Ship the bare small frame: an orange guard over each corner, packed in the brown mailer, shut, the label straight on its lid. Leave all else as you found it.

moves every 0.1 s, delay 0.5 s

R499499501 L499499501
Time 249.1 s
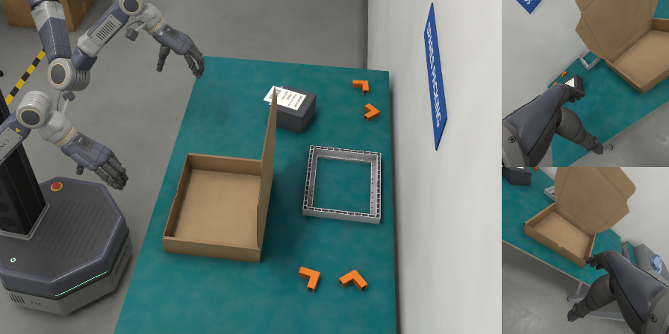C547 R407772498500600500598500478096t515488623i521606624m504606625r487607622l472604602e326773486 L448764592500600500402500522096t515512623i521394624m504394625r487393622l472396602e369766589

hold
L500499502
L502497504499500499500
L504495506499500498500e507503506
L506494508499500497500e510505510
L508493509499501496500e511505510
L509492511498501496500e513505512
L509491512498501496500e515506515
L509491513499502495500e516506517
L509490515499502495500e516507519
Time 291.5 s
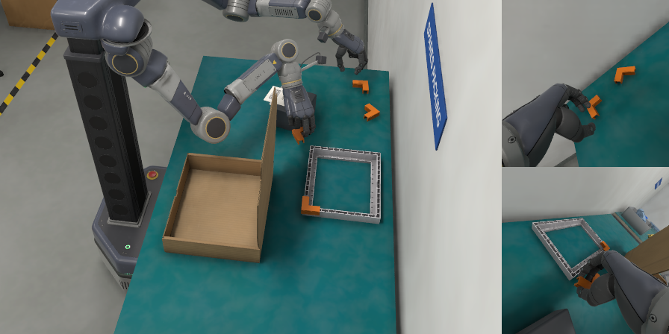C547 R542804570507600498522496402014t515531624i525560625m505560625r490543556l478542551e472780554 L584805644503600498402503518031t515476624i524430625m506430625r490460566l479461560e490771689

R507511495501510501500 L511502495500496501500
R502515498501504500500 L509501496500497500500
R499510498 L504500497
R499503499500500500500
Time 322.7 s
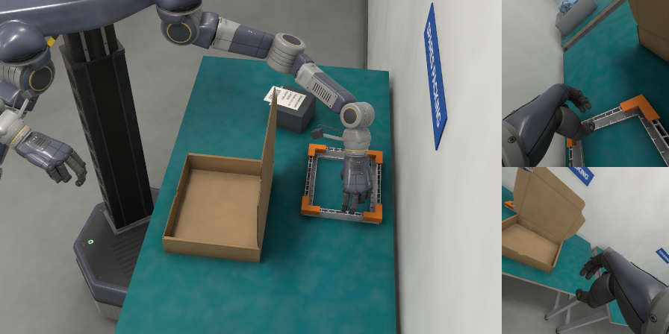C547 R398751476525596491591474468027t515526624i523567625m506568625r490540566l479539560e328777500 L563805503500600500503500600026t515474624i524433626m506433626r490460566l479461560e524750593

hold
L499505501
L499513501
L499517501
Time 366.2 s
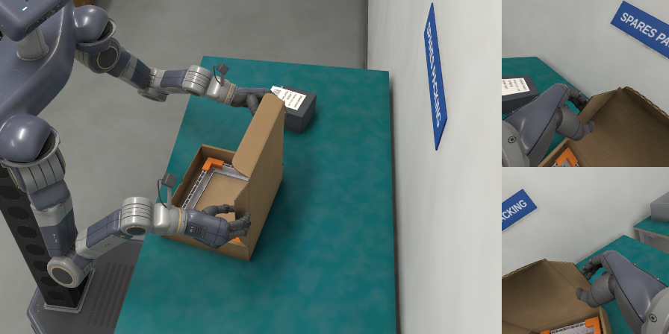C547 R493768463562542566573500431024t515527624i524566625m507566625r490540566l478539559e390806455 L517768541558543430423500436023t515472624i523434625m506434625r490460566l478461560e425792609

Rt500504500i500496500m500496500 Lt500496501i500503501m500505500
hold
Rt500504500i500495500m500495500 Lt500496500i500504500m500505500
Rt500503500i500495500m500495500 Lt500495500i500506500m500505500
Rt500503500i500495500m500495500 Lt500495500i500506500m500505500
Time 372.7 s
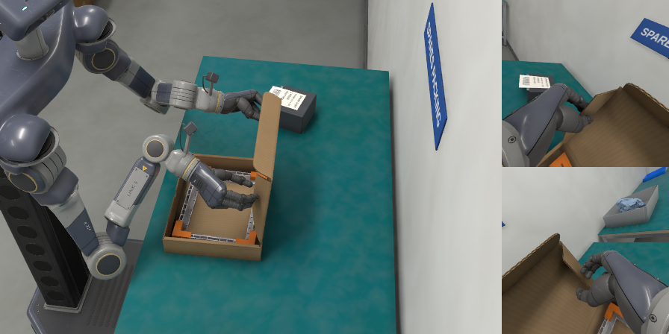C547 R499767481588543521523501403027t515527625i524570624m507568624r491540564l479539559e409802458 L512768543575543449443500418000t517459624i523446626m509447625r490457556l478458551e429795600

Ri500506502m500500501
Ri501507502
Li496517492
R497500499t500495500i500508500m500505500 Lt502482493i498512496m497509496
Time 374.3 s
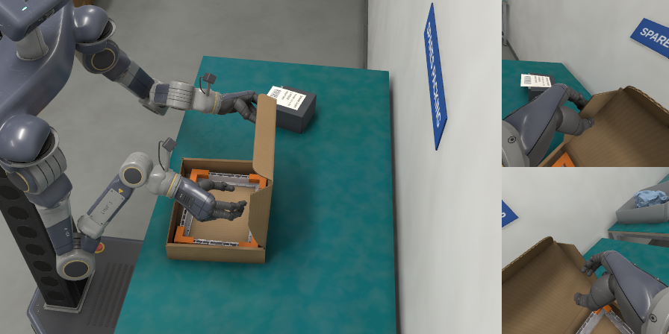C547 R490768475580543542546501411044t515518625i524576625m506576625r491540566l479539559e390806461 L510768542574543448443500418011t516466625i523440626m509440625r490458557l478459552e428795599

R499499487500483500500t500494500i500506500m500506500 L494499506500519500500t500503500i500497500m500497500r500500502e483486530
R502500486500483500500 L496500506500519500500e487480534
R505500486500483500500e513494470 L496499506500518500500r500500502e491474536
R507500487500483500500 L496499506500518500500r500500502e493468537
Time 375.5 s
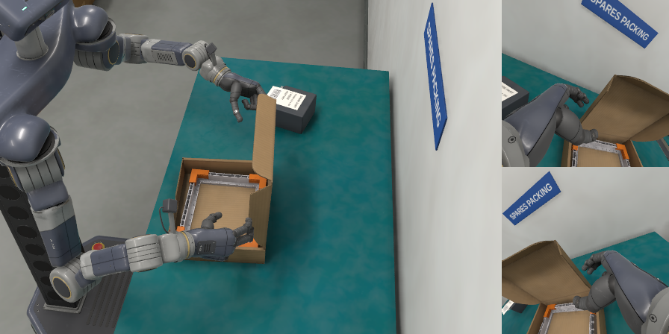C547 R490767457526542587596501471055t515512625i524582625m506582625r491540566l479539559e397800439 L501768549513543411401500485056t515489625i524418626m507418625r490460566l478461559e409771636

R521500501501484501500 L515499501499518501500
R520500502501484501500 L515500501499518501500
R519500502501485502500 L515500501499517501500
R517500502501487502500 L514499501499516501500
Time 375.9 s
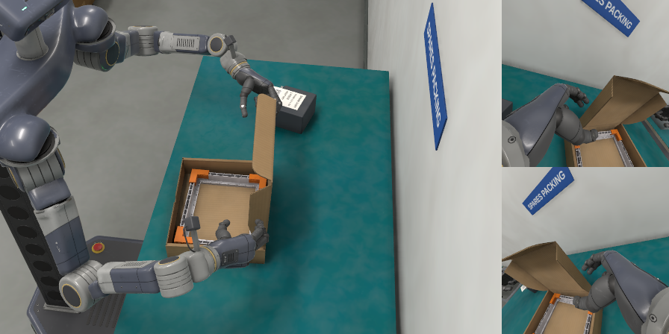C547 R496767455505541591600502493055t515512625i524582625m506582625r491540566l479539559e405793432 L506768550490542410400497510056t515489625i524418626m507418625r490460566l478461559e416769636

R514500501500489501500 L511499501499513501500
R510500501500492501500 L508500500500510501500
R504499501 L503499500
R500499500 L500499500500501500500
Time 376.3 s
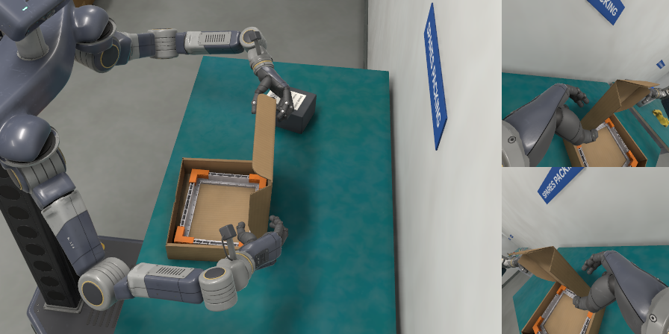C547 R505768455481539590598504519055t515512625i524582625m506582625r491540566l479539559e419781426 L512768550464540415407495537056t515489625i524418626m507418625r490460566l478461559e432767629

L498499501
hold
hold
hold
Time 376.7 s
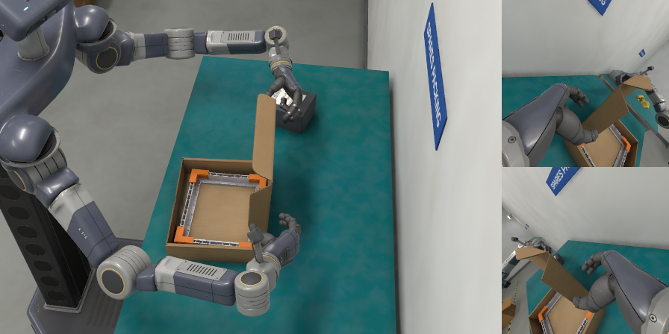C547 R510768456467538586594506534055t515512625i524582625m506582625r491540566l479539559e431769425 L516768551449538423416494553056t515489625i524418626m507418625r490460566l478461559e445762622

Re499495494
Re496492489
Re496490488
Re496489488
R499500500e496489488
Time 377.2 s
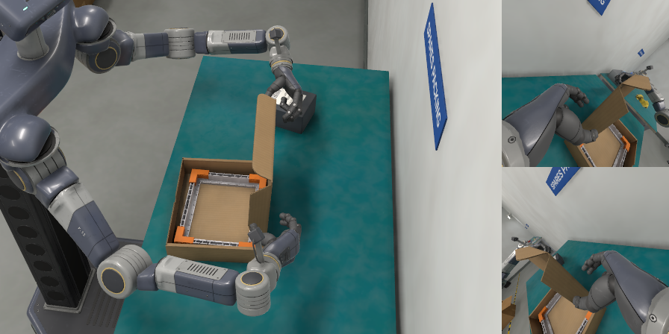C547 R510768456467538586594506533055t515512625i524582625m506582625r491540566l479539559e432769425 L516768551449538423416495553056t515489625i524418626m507418625r490460566l478461559e446762622

Re497489489
Re498488490
hold
hold
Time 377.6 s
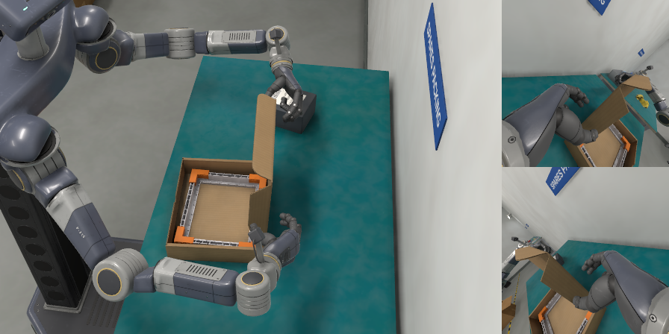C547 R510768456467538586594506533055t515512625i524582625m506582625r491540566l479539559e430766422 L516768551449538423416495553056t515489625i524418626m507418625r490460566l478461559e446762622

hold
R498499505500497499500t500503500m500499500 L498499496
R498499509500495499500t501507499i500497500m500497499r499500499e508494504 L497499492t500495500i500503500m499503500
R498499511501495499500t500502500m500497500r499500500e510494504 L496500490500500499500t500497500
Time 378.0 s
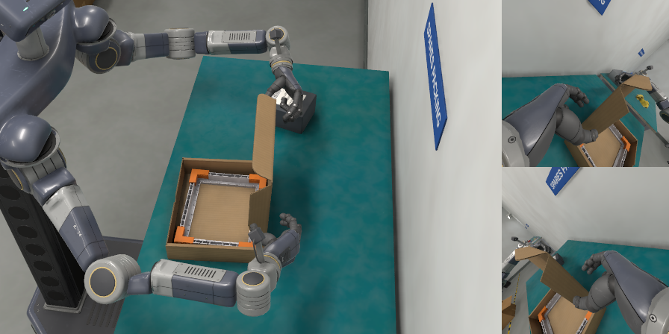C547 R510768456467538586594506533055t515512625i524582625m506582625r491540566l479539559e428762416 L516768551449538423416495553056t515489625i524418626m507418625r490460566l478461559e446762622

R498499512501494499500t500504500i500498500m500498500 L495500490t500496500e500500500
R498499512500495500500t499500500i500497500m500497500 L496499490i500503500m500503500e501499500
R498499510t500504500i500498500m500499500 L497498491t500496500m500502500
R497499509500499500500t500499500i500498500m500498500 L497499492t500499500
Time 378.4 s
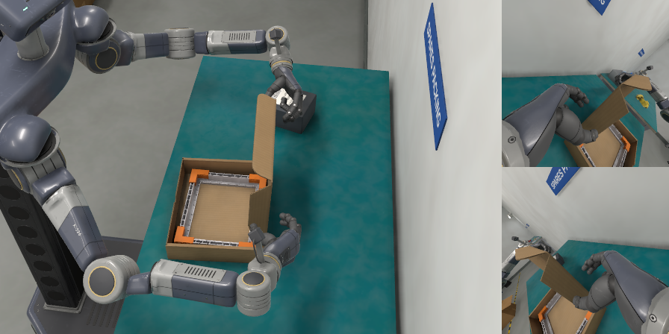C547 R510768457465538585593505536054t515513625i524582625m506582625r491540566l479539559e429760417 L516768550449538423416495553056t515489625i524418626m507418625r490460566l478461559e446762622

R497499507t500499500 L497500493t500495500i500503500m500502500
R498499508 L496499492t500501500i500501500m500501500
R497500509500500499500t500502500i500497500m500497500 L495499491t500498500i500503500m500503500
R493500509500501498500t501504500i500498500m500498500 L493500492500499498500t501496499i500503499
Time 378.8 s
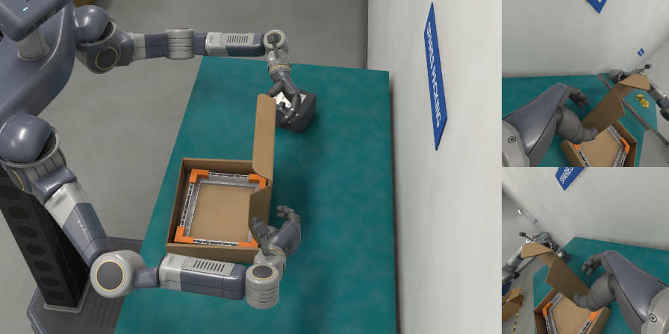C547 R510768461459538583590505542047t515517624i524579625m506579625r490540566l479539559e431759418 L515768546449538423416495553049t515485625i524421626m506421625r490460566l478461559e445762622

R490499507500503497500t501509499i500496500m500497499r500501498l500500498 L489500493500498497500t501490498i500505499m500504499r500499498l501500498
R487500505500503495500t501513498i500495499m500495499r500500497l501500497 L486500495500497495500t501486498i499506499m500505499r500500497
R485500504500503493500t501513498i499494499m500494499 L485500497499496493500t501487498i499505500m500505499l501499497
R485500504500503492500t501511498i499495499m500494499r500500497l501501497 L485500498499497492500t501494499m500503500r500500497e483510507
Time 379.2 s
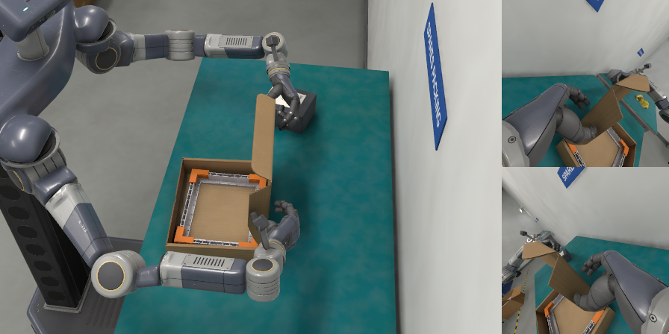C547 R509767465458538583590505543046t515516624i524578625m506577625r490540566l479539559e431761419 L514768542449538423416495553044t515482625i524424626m506423625r490460566l478461559e446763621

R485501503500503490500t501503500i500497500m500498500r500500497 L485501498499498490500t501498500i500503500r500500497l500500498
R486501503500502490500i500497500m500499500l500500498 L485501498499498490500t501498500i500503500m500501500l500500498
R487501502500502491500t500502500r500501497l500500498 L486502498500498491500t501497500r500499497l500500498
R489501502500501493500m500499500e487508499 L488502499500499492500t501498500l500499498
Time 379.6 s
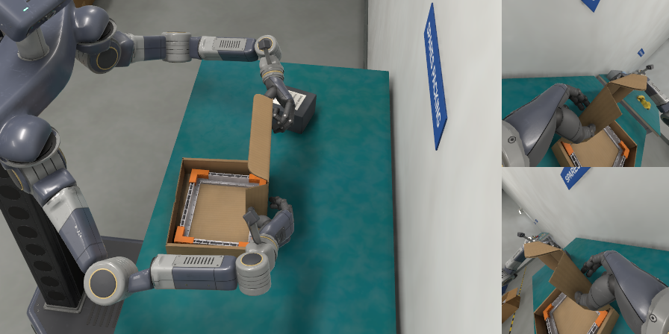C547 R505768468463541584591499540034t515524623i524573625m506572624r490540564l479539557e423768416 L509768539454541421414501550032t515475623i523429625m506428624r490460564l479461557e440768624

R491501502500501494500t500502500l500501499 L490501499499499494500t500499500i501500500r499499499l500499499
R494501502t501500500i501500500r500501500 L494501498500500497500t500501500m500499501r499499501l500500501
R497500501500500499500m500501501r500501501l500500501 L497500498r500500502
R499500501t501499501i501501501r500500502l501499502 Lt501501501r500500503l500501502
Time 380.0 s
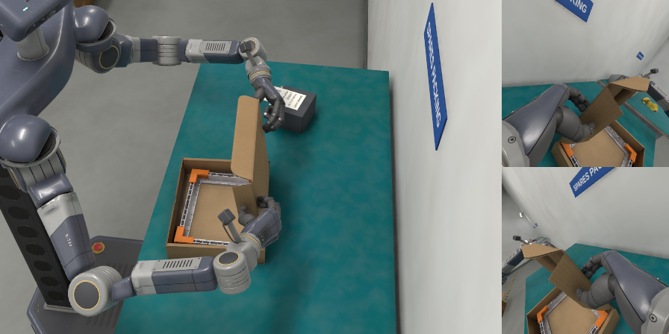C547 R500768469473546585592486536027t515527623i523570625m506569624r490540561l479540555e415775416 L504768539464546419413514547028t515474624i523431625m506430624r491460561l479460555e432773626

Rt501498501m500502501r500500503l501499503 Lt501501501m500499500l501501502
R497500501500500499500r500499503 L497500499499500499500i500499500r500500502l501501502
R491502502499500495500t500496500i500501500m500502500l500500502 L491502499499500495500t501501500r500500502l501500502
R485505502499500490500t501496500r500500502l500500502 L484505500500500490500l500500502
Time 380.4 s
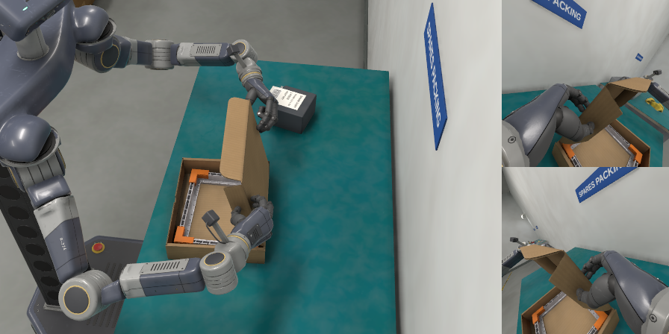C547 R497769470478547585592480535027t514527624i523570625m506568624r490541559l478541553e412777416 L501769539468548418413520545028t514474624i524431625m506431624r490459559l479459554e429775626

R484505501500500490500t501496500r500500502 L483505500500499490500t501501500r500501502
R491502501500500494500r500500502l500500502
Rr500500502 L497501499500500498500
Lt501501500
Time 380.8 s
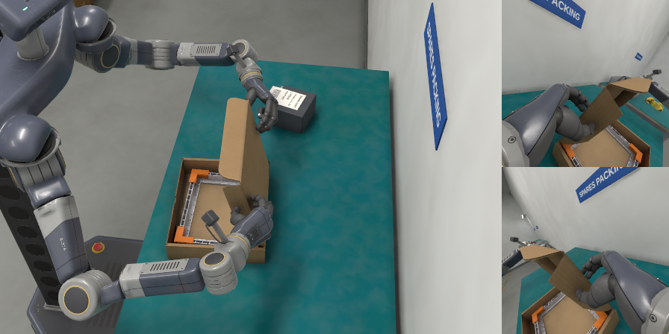C547 R496769470479548585591478535030t515525624i524571626m506570625r490541562l479540556e410778416 L501769539469548418414522546030t514475624i524431625m506429625r490459562l479461556e427777626

hold
Rl501499501 Ll500500501
R497500500500500498500 L497500500500500498500
R491503501500501494500t501500501 L491503501499500494500
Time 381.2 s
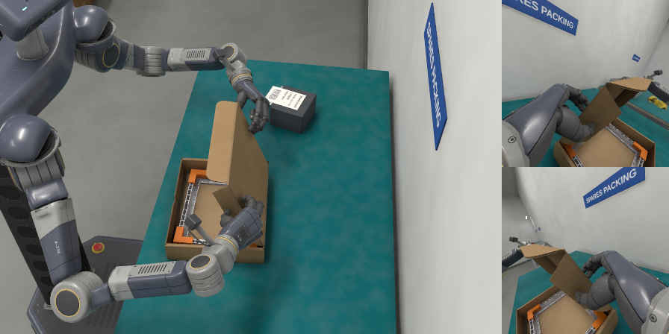C547 R492771470485551585588468535035t514521624i524572626m506571625r490541565l478540558e406783418 L496771539475551418416531545031t514476624i524429625m506429625r490460565l479461558e421781625

R484506501500502490500t501501501 L484506502498499490500
R480509501500502487500 L480509502498498487500
R479511501500501485500 L480511501499498485500
R480513501500500484500 L480513501499499485500
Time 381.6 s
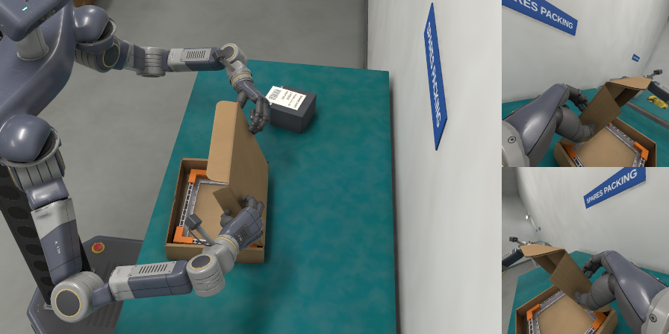C547 R492771470485551585588468535035t515521624i524572626m506571625r490541566l479539560e406783418 L496771539476551418416532545032t515476624i524429625m506429625r490460565l479461559e421781625

R482514501500500484500i499499500 L481514501499500485500e472519477
R483514500499500484500t501501499 L483515502499501484500
R484515498499500485500t500498499i499500499m500502500 L484515504500501484500
R485515496500500486500i500501499 L486515506500500486500i500501500
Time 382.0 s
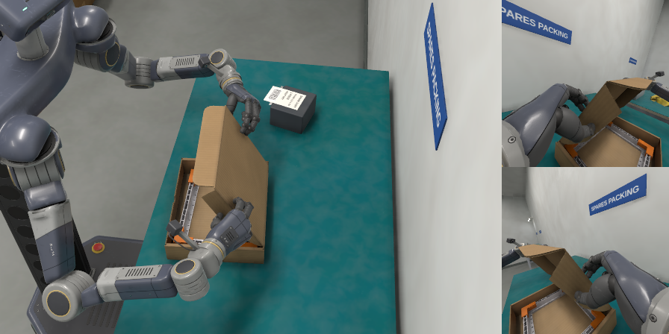C547 R486774470495553585582454533035t515522625i524572626m506571625r490541566l479539560e399789423 L490774540486552416422547542032t514476624i524429625m506429625r490460565l478461559e412789620

R487514494500500487500e489507514 L487515507500500487500t500501500i500499500m500499500
R490512495499499489500 L490513506500500489500t500502500m500498500
R492509496499499492500t500499500 L492509505500501492500
R496505498 L496505503500501496500
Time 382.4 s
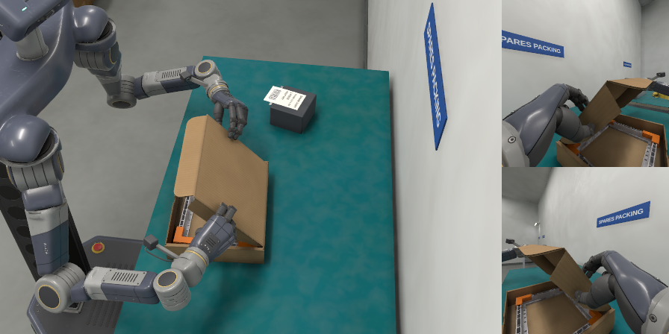C547 R479781470509553584568435534035t515522625i523572626m506571625r490541566l479539560e390798433 L483781541499553415436565541033t515477624i524428625m506429625r490460565l478461559e399798609

R498501500500500499500t500500501i500498500
hold
Rt500501500i500497501
L500497502t500506500i499497499m500495500
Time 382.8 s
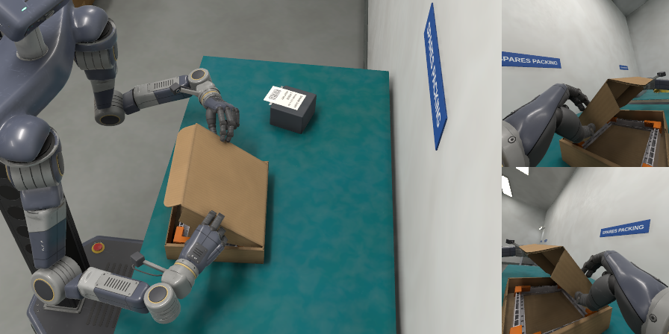C547 R474787468518551584555424534039t515520624i524574625m506573625r490541566l479539560e385802441 L478786543509551415449576540036t515478624i524425626m506428625r490460565l478461559e390803596

L504490508t500515500i499487499m500486500r500500501
Ri500497500 L509482510501499502500t500516500i499484499m500485500
L515478503503496507500i500489500m500489500
Ri500497499 L518476493504493511500e517485533
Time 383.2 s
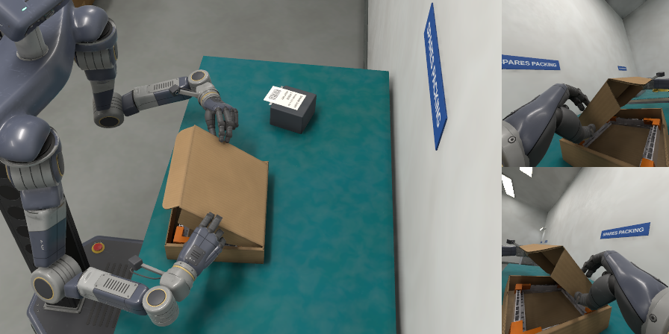C547 R473787468519551584554423534039t515520625i524575625m506573625r490541566l479539560e384802442 L478787544510551415451577540037t515478624i524425626m506427625r490460565l478461559e389804595

Ri500497499 L518480487505491513500
Ri500497499 L516485486506490515500
R499500500 L514492486506489515500
L511498486506489515500
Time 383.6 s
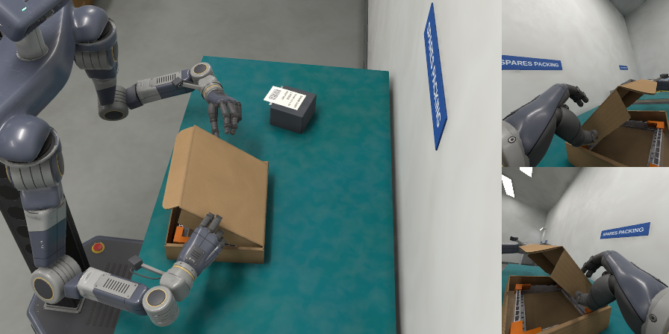C547 R474787468519551584554423534038t515521624i524574626m506573625r490541566l479539560e384802442 L481782547509553416448575541064t514492624i523412625m506414625r490460566l478461559e392802600

L508503486506490515500
L507506487506490514500
L507507487506490514500
L507507487506490515500
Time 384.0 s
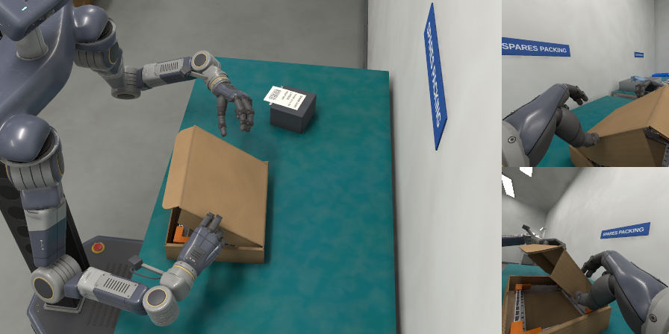C547 R474787468519551584554423534038t515521624i524574625m506573625r490541566l479539560e384802442 L490775541507563423426555538070t514495624i524410625m506411625r490460566l478461559e404792618

L507507488506490515500
L508507488506490515500
Ri499496499 L508506487506490515500
L508506487507490515500
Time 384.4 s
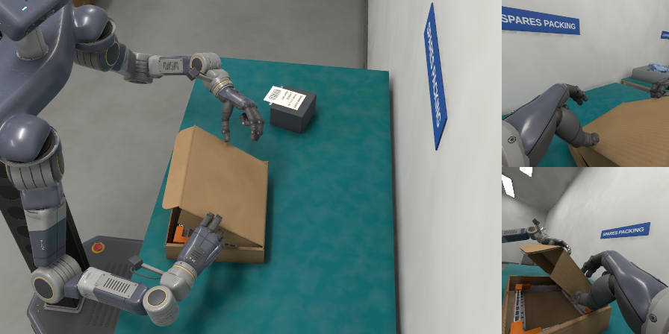C547 R474787468519551584554423534038t515521624i524574625m506573625r490541566l479539560e384802442 L493777535504571430412536532070t514495624i524410625m506411625r490460566l478461559e412786623

L507507487507490515500e537480490
R499500500i500497500 L507507487506490515500e535480488
L508507488506490515500
L508507487506491515500
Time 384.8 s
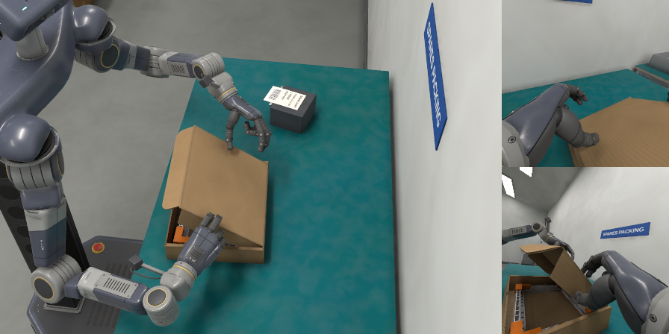C547 R474787468519551584554423534038t515521624i524574625m506573625r490541566l479539560e384802442 L497781530496578437403512520070t514495624i524410625m506411625r490460566l478461559e426780623

L507507487506491514500
L507508488507490514500
L507508488507490515500
L508507488506491515500
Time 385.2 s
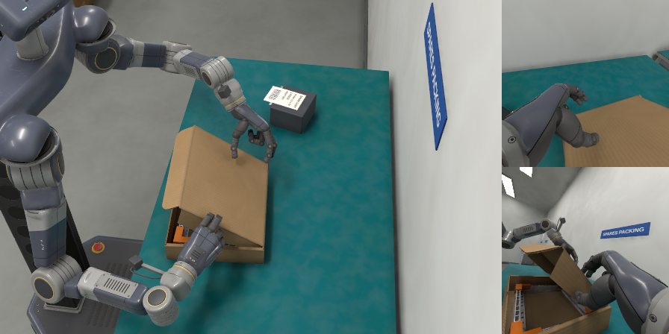C547 R474787468519551584554423534038t515521624i524573625m506573625r490541566l479539560e384802442 L500784525487582444401487505070t514495624i524410625m506411625r490460566l478461559e442772618

L508507488506491515500
L508508488506491514500e518484472
L508508488506491514500e516484471
L507509486506491514500
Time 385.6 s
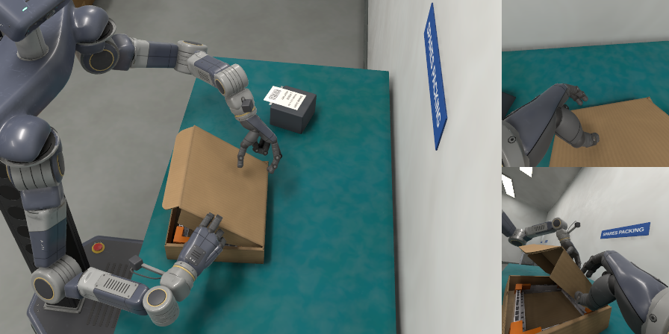C547 R474787468519551584554423534038t515521624i524573625m506573625r490541566l479539560e384802442 L504788518474583450408463486070t514495624i524410625m506411625r490460566l478461559e457764605

L504513481505493511500
L500516477504495507500
Ri499497499 L497517476502497503500
L495516480
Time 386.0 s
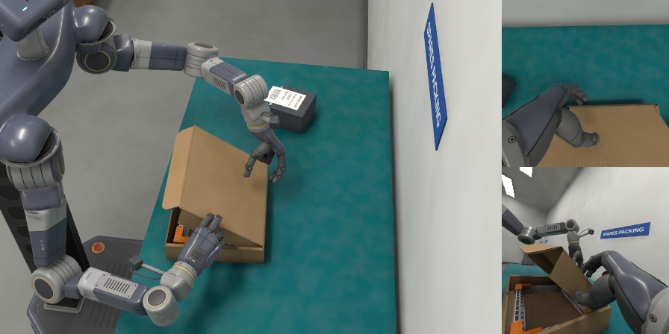C547 R474787468519551584554423534038t515521624i524573625m506573625r490541566l479539560e384802442 L507791514463580453420447471070t514495624i524410625m506411625r490460566l478461559e463759596

L494513489
L495509497
L497504500
Ri500498500
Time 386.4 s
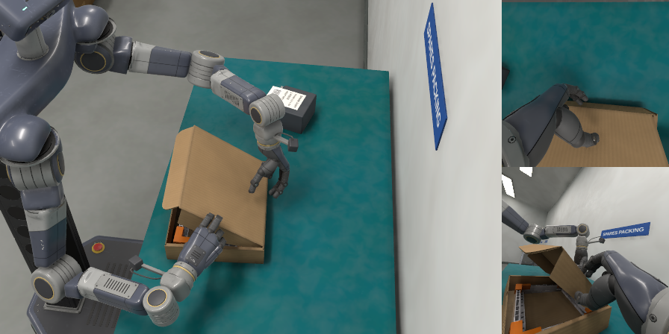C547 R474787468519551584554423534038t515521624i524573626m506573625r490541566l479539560e384802442 L508798504456577455432438460070t514495624i524410625m506411625r490460566l478461559e468755582

hold
hold
R495491494t500494500i500506500m500506500 Lt500499501
R491483489498500500500t500489500i500514500m500511500
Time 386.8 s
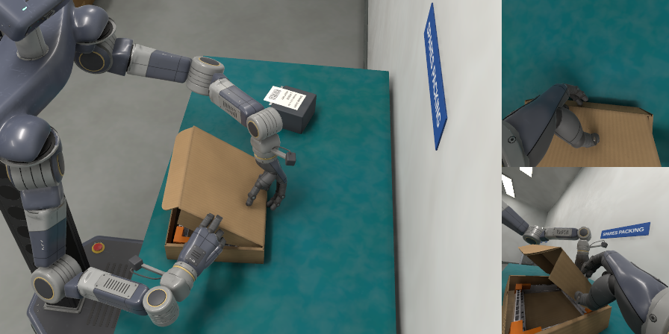C547 R474787468519551584554423535037t515521624i523572625m506573625r490541566l479539560e384802442 L507803500456577455433438460071t515496624i524410625m506411625r490460566l478461559e467758578

R485477494493501500500
R481474503487501499500i500508500m500506500
R480476510483501499500 Lt501498500
R480478513481502499500
R481479514481502499500e497492482
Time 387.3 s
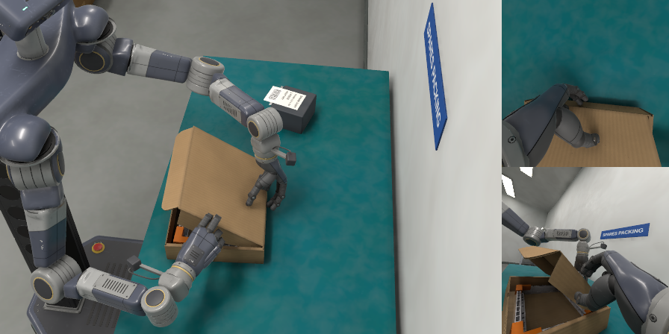C547 R472785466519551584554423535042t515518624i523574625m506576625r490541566l479539560e384802442 L507803500456577454433438460071t515497624i524410625m506411625r490460566l478461559e467758578

R481480515482501499500e500488476 Lt500498500
R481480515482501499500
R481481517482501499500
R483484526484501499500
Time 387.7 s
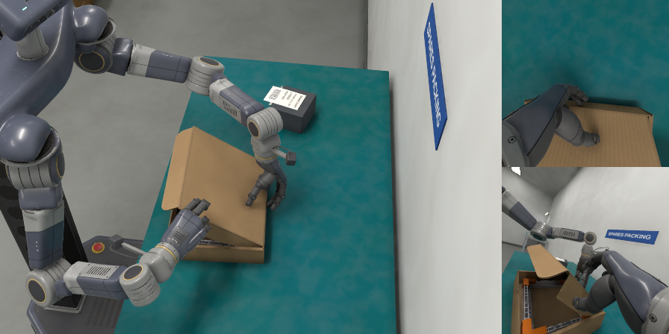C547 R464774468522570568554434552060t515510624i523585625m506584625r490541566l479539560e381800438 L507803500456577454433438460071t515496625i524410625m506411625r490460566l478461559e467758578

R486488537487501499500
R492496546492501500500e527484484 Lt499498500m501500500
R498503552e531491495
R501506553i500499500e535497504
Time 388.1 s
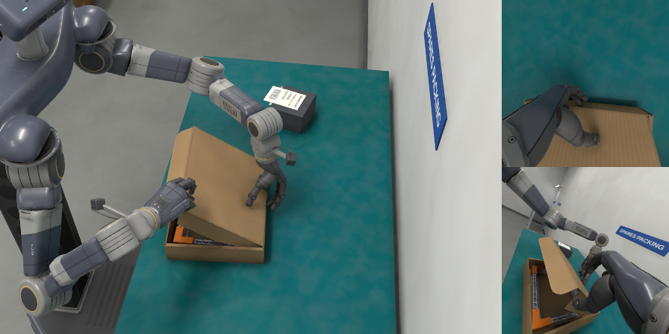C547 R456766473524587544555451568060t515510624i523585625m506584625r490541566l479539560e383793426 L507803500456577454433438460070t516496624i524410625m506411625r490460566l478461559e467758578

R501507550e536499509
R500510538 Lt498498500m499500500
R501514524
R503516513
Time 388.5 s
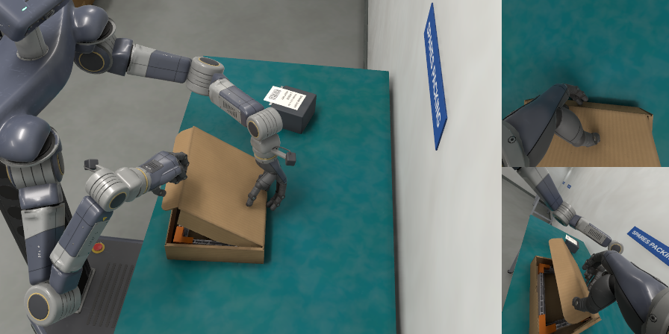C547 R452764489524592531556460573060t515510624i523585625m506584625r490541566l479539560e390787419 L506803500456577454433438460070t516496624i524410625m507411625r490460566l478461559e467758578

R504515506
R506514502
R507514501
R508514501t499501500 Lm500501500
